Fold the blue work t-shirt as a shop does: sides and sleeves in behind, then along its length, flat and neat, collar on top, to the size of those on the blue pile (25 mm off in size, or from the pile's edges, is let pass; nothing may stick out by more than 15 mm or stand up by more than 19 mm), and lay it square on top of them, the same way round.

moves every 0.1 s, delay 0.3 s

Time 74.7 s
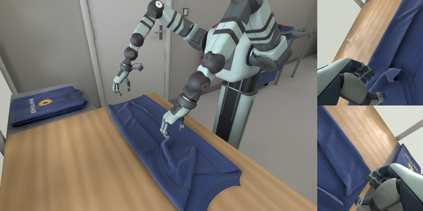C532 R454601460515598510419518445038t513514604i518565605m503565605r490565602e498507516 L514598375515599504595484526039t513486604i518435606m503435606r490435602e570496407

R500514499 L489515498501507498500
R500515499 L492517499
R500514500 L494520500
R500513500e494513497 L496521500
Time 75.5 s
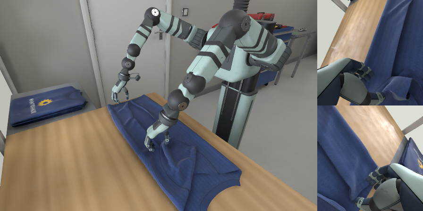C532 R451614459517598511418521447038t513514604i518565605m503565605r490565602e494515511 L502612372521598502597479509039t513486604i518435606m503435606r490435602e561512400

R495499496 L518499501
R494499496 L519499501
R494499495 L519500501
R494499495 L518500501
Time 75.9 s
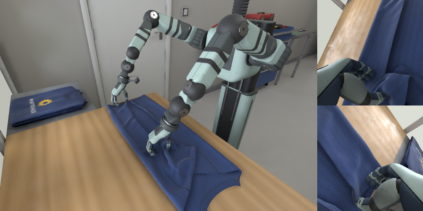C532 R450616458517598511418521447038t513514604i518565605m503565605r490565602e493517510 L505617372521598502597479509039t513486604i518435606m503435606r490435602e560514399

R494499496 L518499501
R494499496 L519499502
R494499496 L519499502
R495499495 L518500501
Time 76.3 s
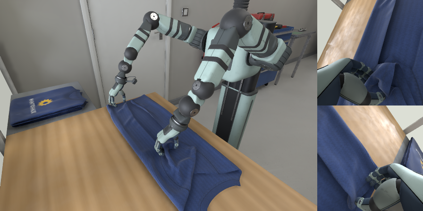C532 R447616456517598511418521447038t513514604i518565605m503565605r490565602e493519508 L512617373521598502597479509039t513486604i518435606m503435606r490435602e562510399

R494499495 L518500501
R494500495 L518500501
R495500496 L518500501
R494499496 L518500501
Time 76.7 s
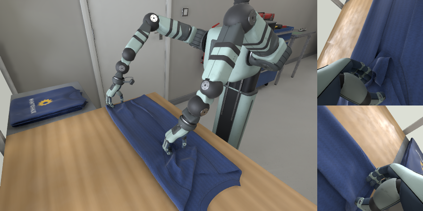C532 R444616454517598511418521447038t513514604i518565605m503565605r490565602e493521505 L520617373521598502597479509039t513486604i518435606m503435606r490435602e564507399

R494499496 L519499501m500501499
R494499496 L519499502
R494499496 L519500502i500501499e501498500
R494499496 L518500501
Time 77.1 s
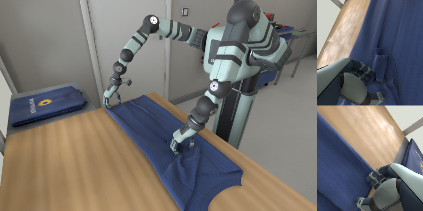C532 R441616452517598511418521447038t513514604i518565605m503565605r490565602e493523503 L527617374521598502597479509039t513486604i518435606m503435606r490435602e566505398

R494500496 L518500501
R495500496 L518500502
R494499495 L518500502i500500501m500500501
R494499496 L518500501
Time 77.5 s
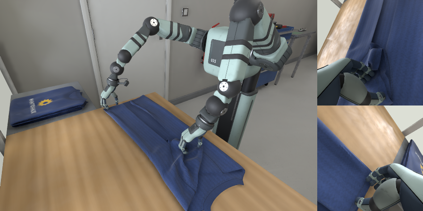C532 R438616450517598511418521447038t513514604i518565605m503565605r490565602e493525500 L535617374521598502597479509038t513486604i518436605m503436605r490435602e568503398

R494500496 L518500501
R494499496 L518499501
R495499496 L518499502
R495498496 L517498502
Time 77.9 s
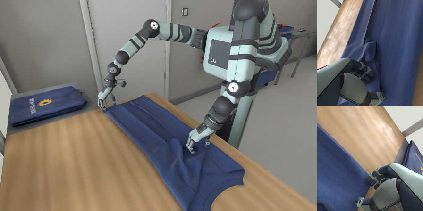C532 R435617448517598511418521447038t513514604i518565605m503565605r490565602e493528497 L542617375521598502597479509038t513486604i518435606m503436605r490435602e570501396

R496492497 L514492501
R497484498 L510483501
R499477498 L509476499
R502474497 L510473497500499501500
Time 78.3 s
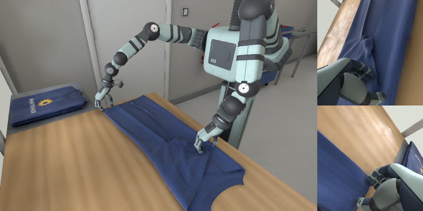C532 R432616446517598511418521447038t513514604i518565605m503565605r490565602e493531494 L550617375521598502597479509038t513486604i518436606m503436606r490435602e573500394

R506473495499496501500 L509473494500495502500
R511474494498492503500 L509474491499490504500
R516476495497490504500 L509476488499488504500
R521477495497490504500 L508478487499488504500
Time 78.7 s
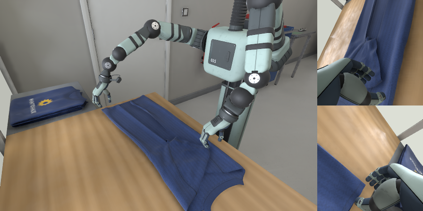C532 R431608445517598511418521447038t513514604i518565605m503565605r490565602e494526494 L554608374520598502597480510038t513486604i518436606m503436606r490435602e579492397

R525479494497490503500 L508481485499489504500
R527483493497491503500 L507484485499490504500
R525488494497493502500 L505489486499491504500
R521491496498494502500e502492510 L504493488499493503500
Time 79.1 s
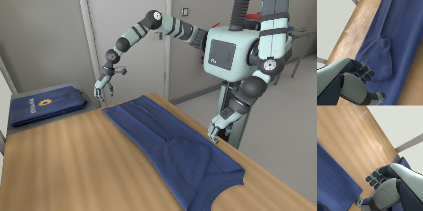C532 R437598442511599510425514435038t513514604i518565605m503565605r490565602e496516499 L557598369514599503596486525038t513486604i517436606m503436606r490435602e587485400

R512495498 L502496493
hold
R501500501
hold
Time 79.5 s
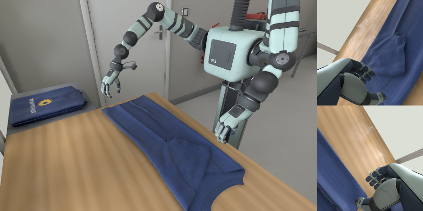C532 R447592439506600507433509426038t513514604i518565605m503565605r490565602e498508505 L559593363508600503592491538038t513486604i518436606m503436606r490435602e592483400

hold
hold
hold
L500499502
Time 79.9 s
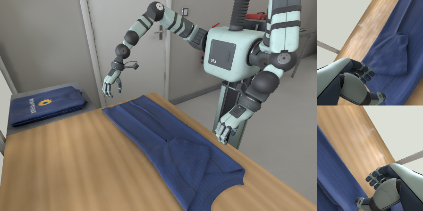C532 R448592439506600507433509426038t513514604i518565605m503565605r490565602e499508505 L559592362508600503592491539038t513486604i517436606m503436606r490435602e592483400

hold
hold
hold
B500497502
B502487510
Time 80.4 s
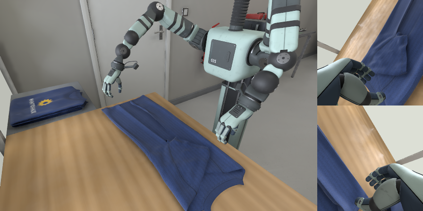C532 R448592439506600507433509426038t513514604i518565605m503565605r490565602e499508505 L559592363508600503592491539038t513486604i518436606m503436606r490435602e592483400

B504473520
B505459530
B506449537
B508444541
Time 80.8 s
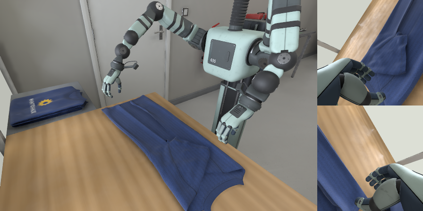C532 R448591438505600507435509425038t513514604i518565605m503565605r490565602e497508506 L560593364508600504591492540038t513486604i518436606m503436606r490435602e591483402

B508442542
B508445541
B507451537
B506461530
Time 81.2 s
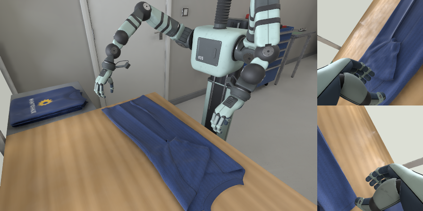C532 R437592438505600507444509418038t513514604i518565605m503565605r490565602e481508510 L557592377508600504586491550038t513486604i518436606m503436606r490435602e586483417

B504473520
B502487510
hold
hold
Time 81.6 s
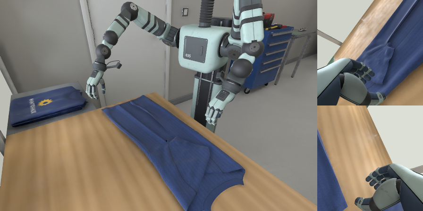C532 R429592436504600508452509412038t513514604i518565605m503565605r490565602e464508511 L554592388507600505580491559038t513486604i518436606m503436606r490435602e579483430

hold
hold
hold
hold
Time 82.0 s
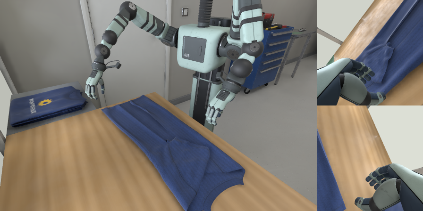C532 R430591434504600508453509412038t513514604i518565605m503565605r490565602e462508511 L556592387507600505580491560038t513486604i517436606m503436606r490435602e578483432

hold
L502500500
hold
hold
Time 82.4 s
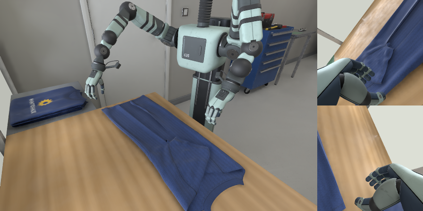C532 R429592435504600508453509412038t513514604i518565605m503565605r490565602e462508511 L555592388507600505580491560038t513486604i518436606m503436606r490435602e578483432

R501499502500499500500 L497499505500502500500
R501499502499497500500 L494499510500505500500
R501500503499495500500 L491499513500507501500
R501500503499494500500 L489499515500508501500
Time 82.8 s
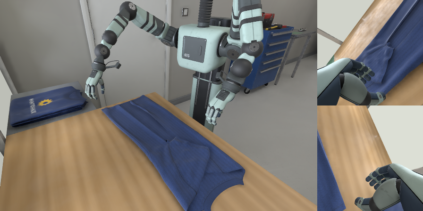C532 R429592435504600508453509412038t513514604i518565605m503565605r490565602e462508511 L555592388507600505580491560038t513486604i517436606m503436606r490435602e578483432

R502499503499493500500 L488500518500509501500
R502499503499492500500 L487500520500510501500
R502500503499491500500 L485499521500512501500
R502500503499491500500 L483499523500513501500
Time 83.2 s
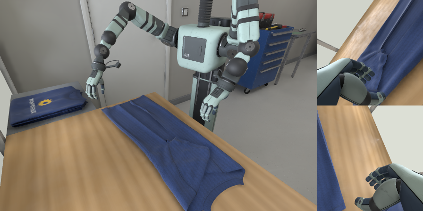C532 R430592436503600507460508408038t513514604i518565605m503565605r490565602e461508513 L551592394507600504586492551038t513486604i518436606m503436606r490435602e577482434

R502501503499490500500 L482500524500513501500
R502501504499490500500 L481500526500513501500
R502501504499490500500 L479500527500514501500
R503501504499489500500 L478501528500515502500
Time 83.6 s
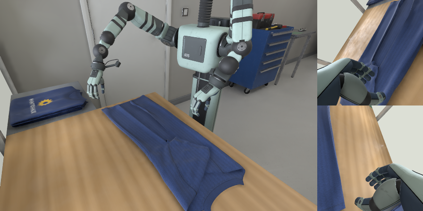C532 R430592436502600506473506404038t513514604i518565605m503565605r490565602e460509515 L544592403506600503594493534038t513486604i518436606m503436606r490435602e575482436

R503502504499488500500 L478501529500516502500
R503502504499488500500 L477501530500516501500
R502503504498488500500 L476501531500516501500
R502503503498488500500 L476501531500516502500
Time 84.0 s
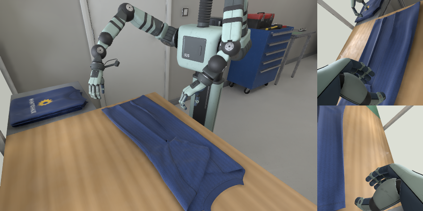C532 R431593438501600505489505401038t513514604i518565605m503565605r490565602e458510517 L534593415505600502599495513038t513486604i518436606m503436606r490435602e571482439

R503503503499488500500 L475501531500516502500e482506511
R503503503499488500500 L475502531500517501500e484506509
R503503504499487500500 L475502532500517501500e491505501
R503503504499488500500 L475502531500516502500e494505496
